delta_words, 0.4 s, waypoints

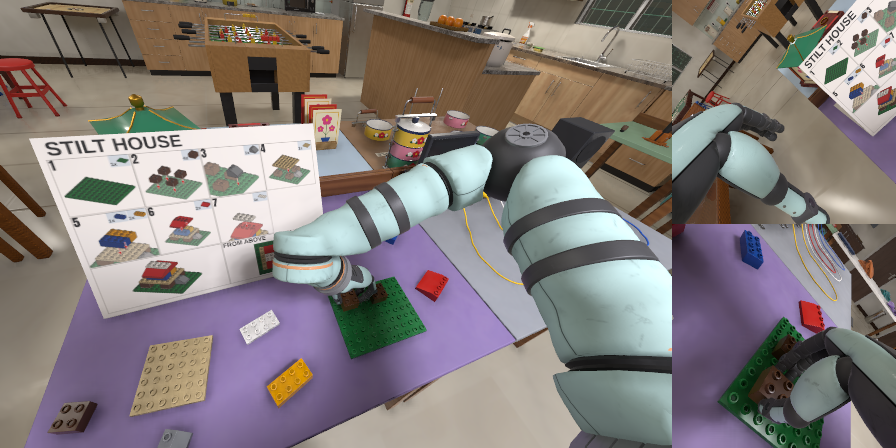R 70 431 246, -1 100 0, 95 1 33, 26, tips 12 19 104, 18 58 105, 3 59 105. L -406 90 34, 0 100 0, 34 0 -94, 81, tips 13 10 103, 18 -89 104, 3 -90 105. Base. Head -21 29. Camera 1244, 7 69 72, 99 -10 0

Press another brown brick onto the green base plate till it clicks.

R right 1 down 5 away 2 tipaway 0 close 15t502522493i499486496m500493498 L right 0 B500500500 E501500
